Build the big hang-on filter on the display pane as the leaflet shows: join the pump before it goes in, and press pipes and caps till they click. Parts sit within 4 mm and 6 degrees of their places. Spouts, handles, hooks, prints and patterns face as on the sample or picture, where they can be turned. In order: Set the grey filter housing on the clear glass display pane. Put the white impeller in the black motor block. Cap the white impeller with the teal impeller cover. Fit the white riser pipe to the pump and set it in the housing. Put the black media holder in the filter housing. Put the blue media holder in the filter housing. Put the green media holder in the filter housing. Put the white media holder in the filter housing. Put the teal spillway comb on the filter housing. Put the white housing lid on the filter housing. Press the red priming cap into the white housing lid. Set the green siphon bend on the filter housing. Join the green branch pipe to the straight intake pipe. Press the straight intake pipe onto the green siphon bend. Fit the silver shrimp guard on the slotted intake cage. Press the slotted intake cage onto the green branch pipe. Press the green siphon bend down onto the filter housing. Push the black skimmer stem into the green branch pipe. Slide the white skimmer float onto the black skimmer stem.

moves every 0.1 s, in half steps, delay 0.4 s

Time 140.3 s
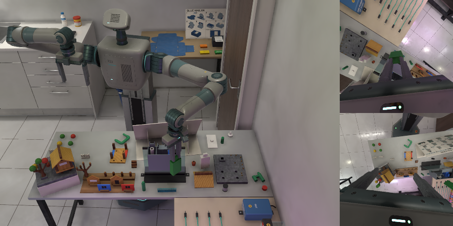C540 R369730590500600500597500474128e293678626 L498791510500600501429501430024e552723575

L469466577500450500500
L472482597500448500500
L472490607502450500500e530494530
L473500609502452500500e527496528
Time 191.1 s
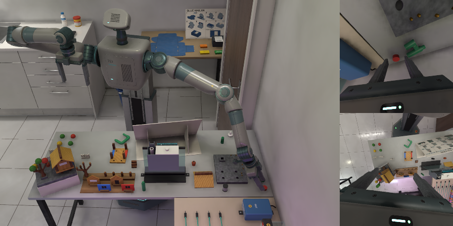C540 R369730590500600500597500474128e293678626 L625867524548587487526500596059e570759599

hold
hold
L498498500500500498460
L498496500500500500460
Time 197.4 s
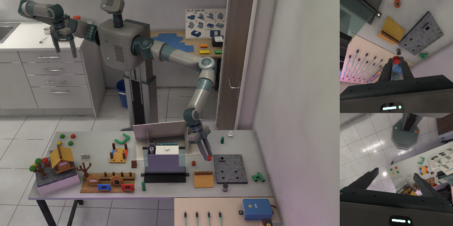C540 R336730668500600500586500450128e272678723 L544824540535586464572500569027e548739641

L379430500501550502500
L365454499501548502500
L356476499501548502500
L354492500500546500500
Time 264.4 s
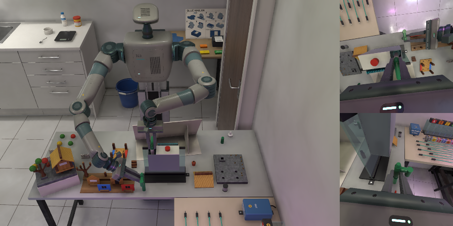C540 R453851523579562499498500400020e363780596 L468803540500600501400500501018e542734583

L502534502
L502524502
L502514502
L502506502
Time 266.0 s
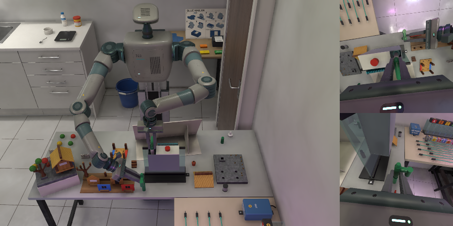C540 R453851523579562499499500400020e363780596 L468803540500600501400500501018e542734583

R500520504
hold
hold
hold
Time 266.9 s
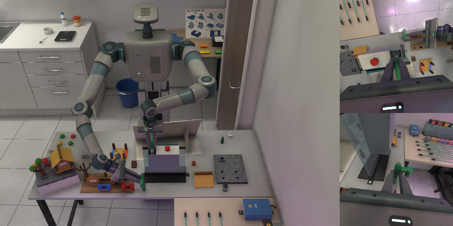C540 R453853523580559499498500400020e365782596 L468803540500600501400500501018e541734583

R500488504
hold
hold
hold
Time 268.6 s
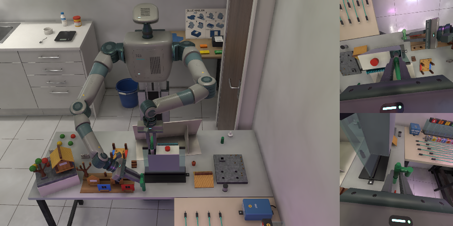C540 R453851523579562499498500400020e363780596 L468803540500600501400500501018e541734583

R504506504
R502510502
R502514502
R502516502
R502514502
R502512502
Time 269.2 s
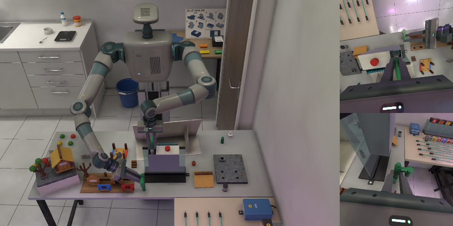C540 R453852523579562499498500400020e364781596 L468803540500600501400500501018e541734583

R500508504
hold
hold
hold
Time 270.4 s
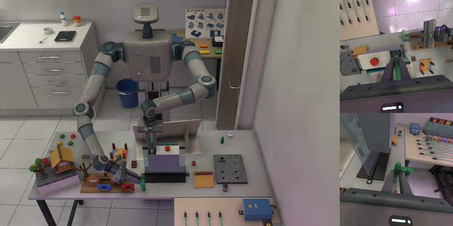C540 R453855523580559499499499400020e368784597 L468803540500600501400500501018e541734583

R498508504
R498502504
hold
R498502504
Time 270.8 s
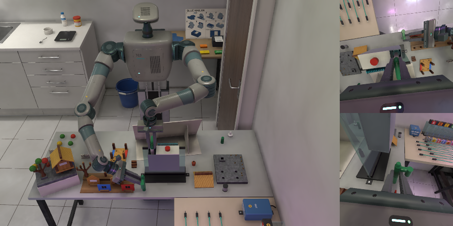C540 R453855523581558499499499400020e368785597 L468803540500600501400500501018e541734583

hold
R498502504
L502500502
hold
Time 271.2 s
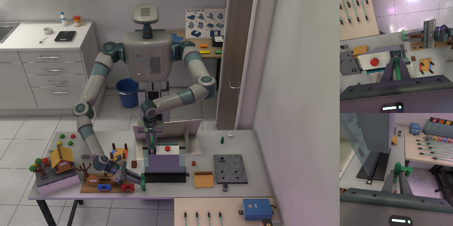C540 R454855523580560499498500400020e366784597 L468803540500600502400500501018e541734583

R498500504
R498496502e510490492
R500490502
R500482502
R502476502
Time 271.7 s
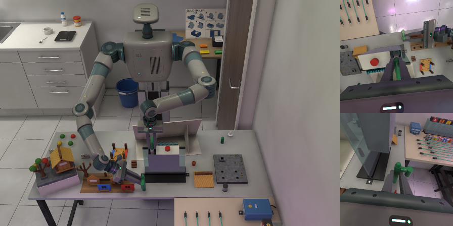C540 R454855523579561498498500400020e366783597 L468803540500600502400500501018e541734583

R502478504
R502482504
hold
R502494502
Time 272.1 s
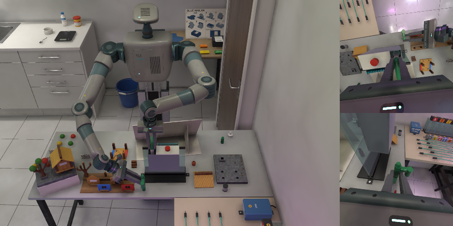C540 R453854523579562499498500400020e366782596 L468803540500600502400500501018e541734583

hold
hold
hold
hold
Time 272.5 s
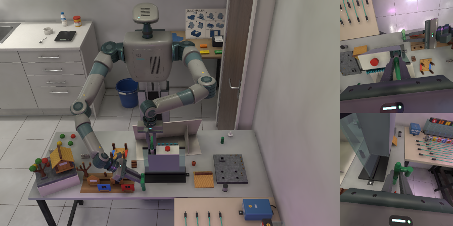C540 R453852523579562499498500400020e364780596 L468803540500600502400500501018e541734583

hold
R498498504
R494498506
hold
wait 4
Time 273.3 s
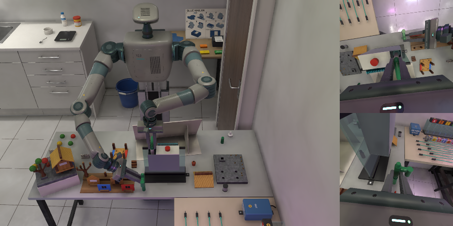C540 R453852523579562499498500400020e364780596 L468803540500600502400500501018e541734583

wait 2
R500502502
R500506502
R500512502
R500516502
R500518502
R500522502
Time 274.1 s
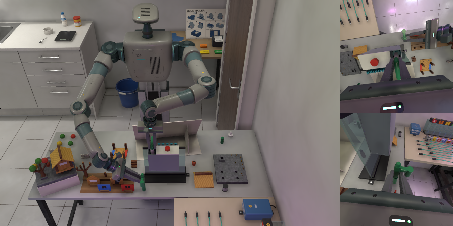C540 R453852523579562499498500400020e363780596 L468803540500600502400500501018e541734583

hold
hold
hold
R498518504
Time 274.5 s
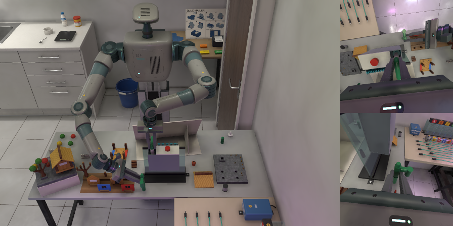C540 R453853523580560499499500400020e365781596 L468803540500600501400500501018e541734583

R498514504
R498506504
R500498502
R500492502
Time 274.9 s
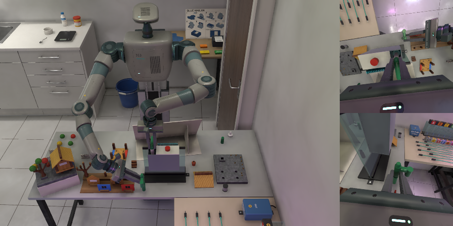C540 R453853523581559499499500400020e366782596 L468803540500600501400500501018e541734583

R502490502
R500488502
hold
hold
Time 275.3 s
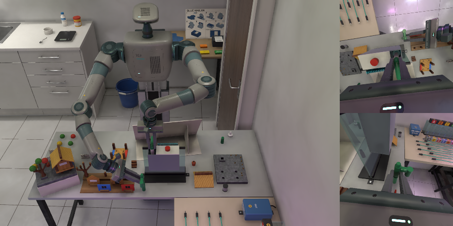C540 R452853523580560499499500400020e365781596 L468803540500600501400500501018e541734583

hold
hold
hold
hold
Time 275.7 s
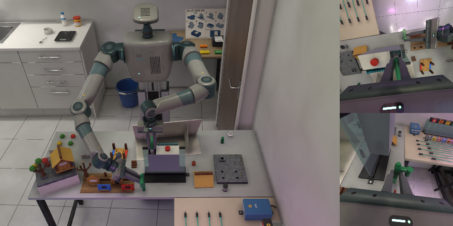C540 R452851523579562499498500400020e363780596 L468803540500600502400500501018e541734583

R502504504
R504508504
R504514504
R504518504
R502518504
R500522504
hold
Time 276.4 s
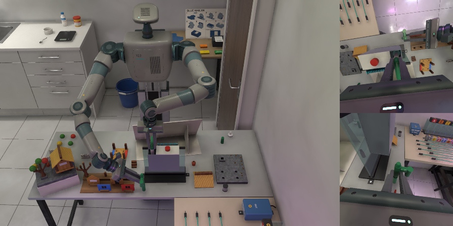C540 R452852523579562499498500400020e364780596 L468803540500600502400500501018e541734583

hold
hold
R500520504
R500514504
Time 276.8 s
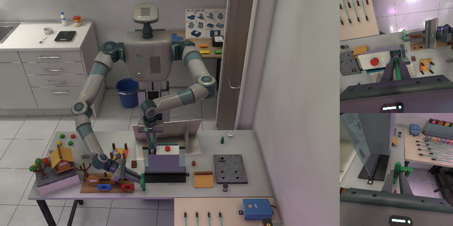C540 R453853523580560498498499400020e365782596 L468803540500600501400500501018e541734583

R500506504
R500498504
R500494504
R502490504
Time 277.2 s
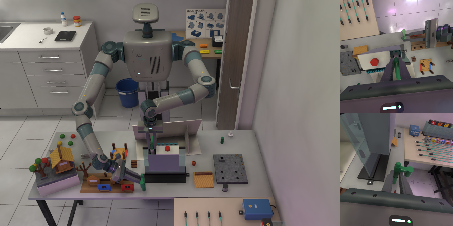C540 R453853523580559498498499400020e365782596 L468803540500600501400500501018e541734583

hold
hold
hold
R500496502
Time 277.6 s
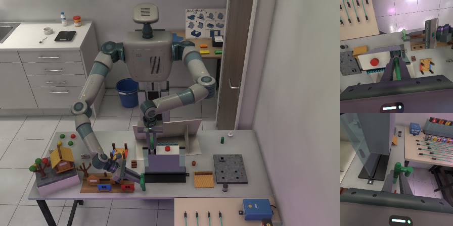C540 R453853523579561499498500400020e364781596 L468803540500600502400500501018e541734583

hold
hold
hold
R502502502
R502508502
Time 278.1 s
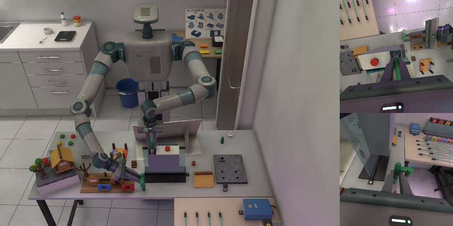C540 R453852523579562499498500400020e364780596 L468803540500600502400500501018e541734583

R502514504
R502516504
R500516502
R500514502
hold
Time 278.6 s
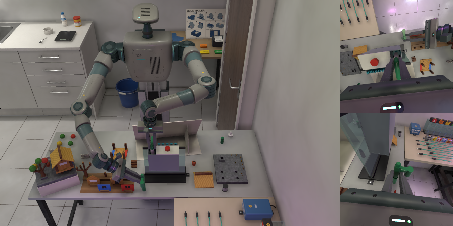C540 R453852523579562499498500400020e364780596 L468803540500600502400500501018e541734583

hold
hold
hold
hold
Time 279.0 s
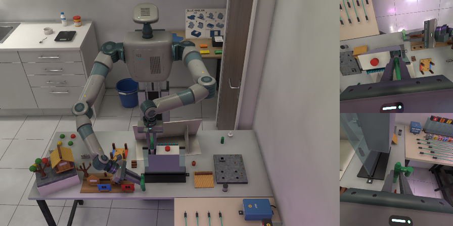C540 R453855523579561499499500400020e366782596 L468803540500600502400500501018e541734583

R500510502
R500520504
R500532504
R500540504
R502542504
R502540504
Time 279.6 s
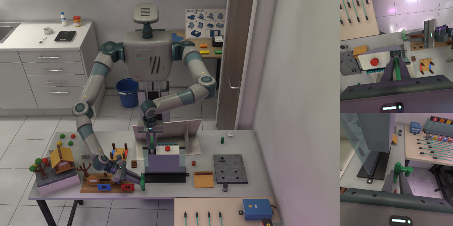C540 R453855523579561499499500400020e367783596 L468803540500600501400500501018e541734583

R502528504
R502516504
R502508504
R500502504
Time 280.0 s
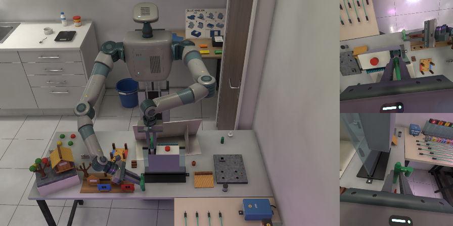C540 R453855523581559499499499400020e368784597 L468803540500600500400500501018e541734583

R500500506
hold
hold
hold
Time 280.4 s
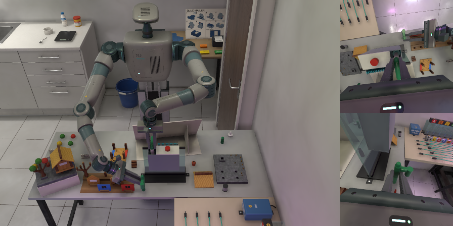C540 R453855523580560499498500400020e367784597 L468803540500600501400500501018e541734583

hold
R498504504
R496506504
hold
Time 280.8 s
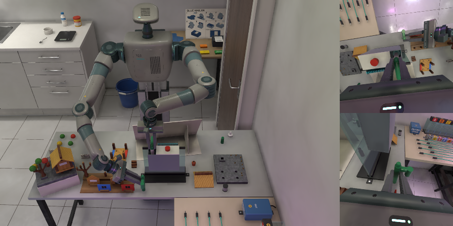C540 R453855523579561498498500400020e366783597 L468803540500600502400500501018e541734583

hold
R496506504
hold
hold
R496516504
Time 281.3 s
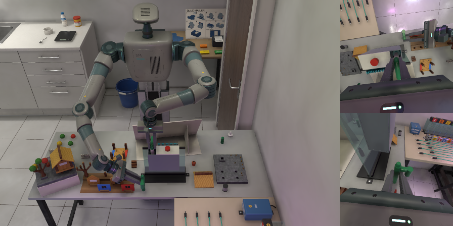C540 R453855523580560498498499400020e366783597 L468803540500600501400500501018e541734583

R496528504
R498542504
R498554504
R498556504
R498554504
R498532504
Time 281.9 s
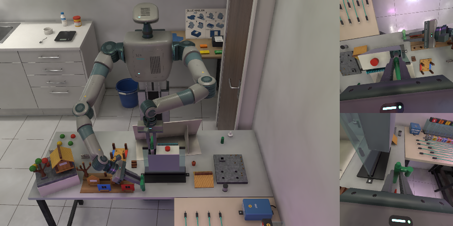C540 R453855523580560499498500400020e366784597 L468803540500600501400500501018e541734583

R498510504
R498498504
R498492504
R498490504
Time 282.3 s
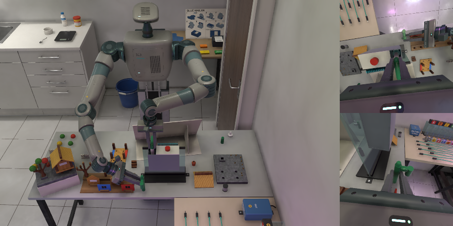C540 R453857523582558499499499400020e369786597 L468803540500600501400500501018e541734583

hold
hold
hold
hold
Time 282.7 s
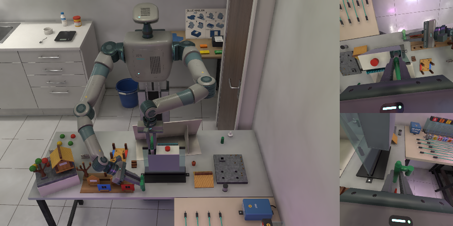C540 R453857523580560499498500400020e367784597 L468803539500600502400500501018e541734583

hold
R502488502 L502500504500500500524
R502476502 L500498504
R500456502504500500500e492472492 L500490504
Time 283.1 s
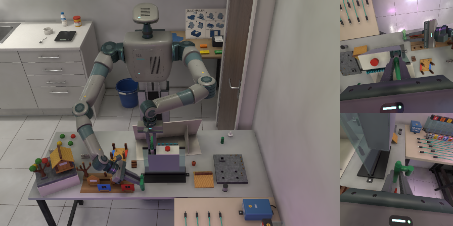C540 R452856523579562499498500400020e366783597 L468803540500600501400500501018e541734583

R500440504508502500500e488462486 L500478502
R500424506518506498500 L500460502498502502500
R502416506526510499500 L502448502498504504500
R502412506536514497500 L502442504496508508500
R504412506542518497500 L502446504494514512496
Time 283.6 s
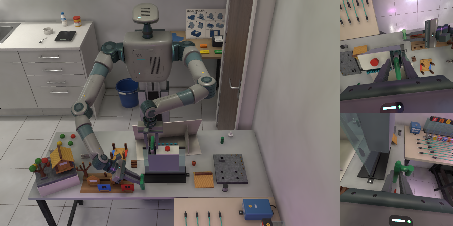C540 R452852523579562499498501400020e363780596 L468803540500600502400500501042e541734583

R502412506546518497500 L502460504490522520500
R502412508546518497500 L502474506485530526500
R502414508548518497500 L502484506485534530500
R504412508548518497500 L502486508483536532500
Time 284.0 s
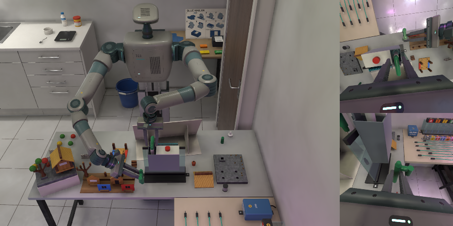C540 R452839523579561503492516402020e361772594 L468795540498600500400498504040e544730584

R502412506548518497500 L502486508483536532500
R502412506548518497500 L502486508483536532500
R502412506548516497500 L500488510483536532500e565538528
R502412508548516497500 L500486510483536534500e563540530
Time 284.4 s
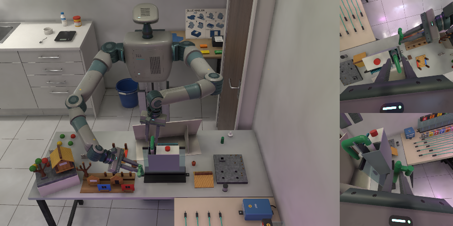C540 R452827524581558510484537409020e361766592 L468791540486599495402487517038e552731586

R502410506548516497500 L500488510483536534500
R502412506550516499500 L502486510483536534500
R502412506550516499500 L502486512483536532500
R502412506550514499500 L502486512483536532500
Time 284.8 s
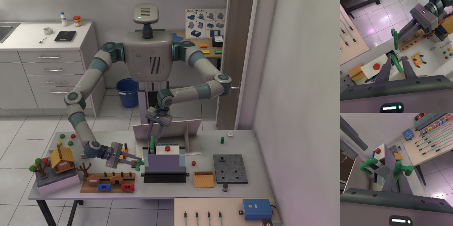C540 R453814524583553516476561424020e361760590 L468789541468594491412473538038e563736590

R502410508548514499500 L500484514483536532500
R502410506548514497500 L500484514483536532500
R502410508548514499500 L500484514483536534500
R500410506550514499500 L502484514483536532500
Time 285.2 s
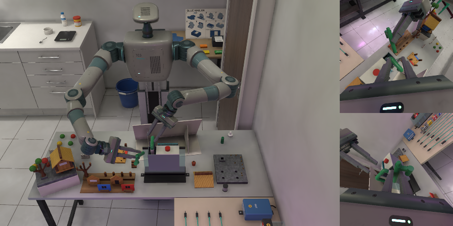C540 R453800525585547523470579446020e363754588 L468788542449586491427463558038e573743595

R500410506550512499500 L504484514483536534500
R502410506550512497500e524470487 L504484516483538532500
R502410504550512499500 L504484514483538532500
R500410504550512499500 L504482516483536532500
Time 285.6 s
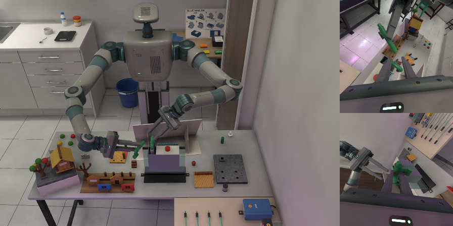C540 R453786525587540528468590472020e364749587 L468785544434575495448458574038e579751600

R500408504550512499500 L504482516483536534500
R500410506550512499500 L504482518483536534500
R500418510550510499500 L504484518483536534500
R498430514550510499500 L506482518483538532500
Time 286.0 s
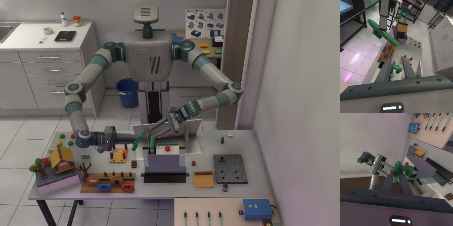C540 R454772526590531531467594500020e366743586 L469783546422562504472458586038e581760603

R495452524550510499500 L506484518483538532500
R491478534550510499500 L508484518483536532500
R491506548550510499500 L506484520483536532500
R487528556552508499500 L508484520483536532500
